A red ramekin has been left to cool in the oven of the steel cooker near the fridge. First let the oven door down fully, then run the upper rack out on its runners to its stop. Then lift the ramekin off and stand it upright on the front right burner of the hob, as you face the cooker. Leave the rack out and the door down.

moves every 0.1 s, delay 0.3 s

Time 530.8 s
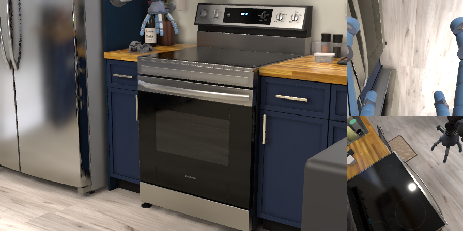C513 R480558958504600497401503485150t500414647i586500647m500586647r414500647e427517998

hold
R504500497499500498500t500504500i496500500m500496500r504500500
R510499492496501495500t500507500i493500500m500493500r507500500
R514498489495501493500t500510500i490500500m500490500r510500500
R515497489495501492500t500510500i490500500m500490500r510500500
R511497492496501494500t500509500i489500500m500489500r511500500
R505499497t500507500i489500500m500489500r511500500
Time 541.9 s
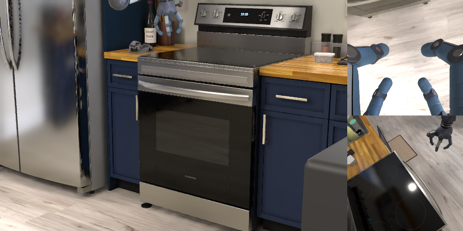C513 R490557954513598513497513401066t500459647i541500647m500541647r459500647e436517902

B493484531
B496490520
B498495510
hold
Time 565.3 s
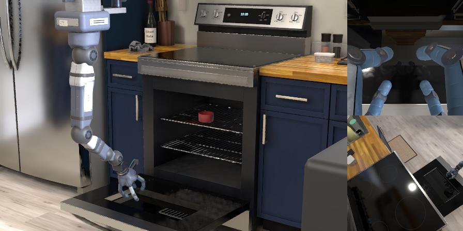C513 R451749920535582545521540411063t500466646i533500647m498545649r456503649e398658848

R521462529505500496500r501500500
R521462529505500496500
R521462529505500496500
R522461530505500496500
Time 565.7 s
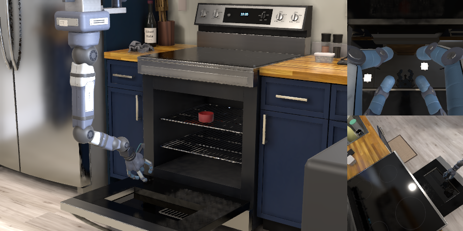C513 R462729934539576552524546415053t500466646i533500647m500535647r465500646e401658852

R522461529505500496500
R521462529505500496500
R521462529505500497500
R521462529505500497500
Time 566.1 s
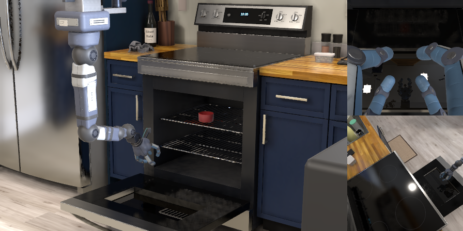C513 R472711947544569557527551418053t500466646i533500647m500535647r466500646e406658859

R521464527505500496500
R518467525505500497500
R513475519504500498500
R510483513502500498500
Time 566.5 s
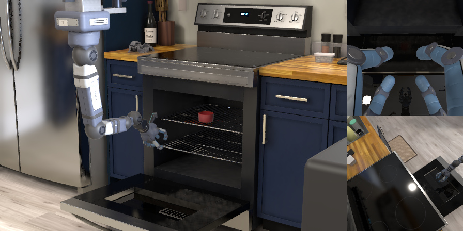C513 R482694960547562562530555422053t500466646i533500647m500535647r466500646e413657869

R505492506
hold
hold
hold
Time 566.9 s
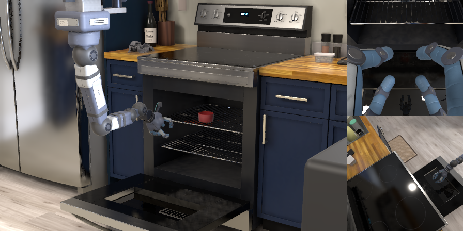C513 R487684968549558565532558425053t500466646i533500647m500535647r466500646e417655874

R500500500
B504500500
B515500500
B529501500
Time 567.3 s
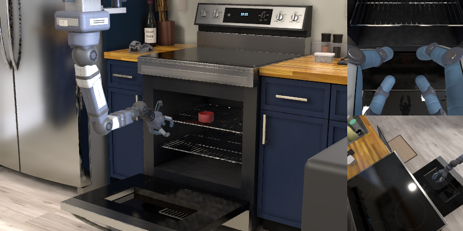C513 R487684968549558565532558425053t500466646i533500647m500535647r466500646e417655874

B543502500
B552502500
B556502500
B555502500
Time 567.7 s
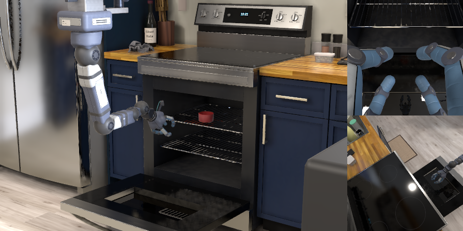C513 R491684972549558565532558425053t500466646i533500647m500535647r466500646e421655879

B549501500
B539501500
B525501500
B510501500
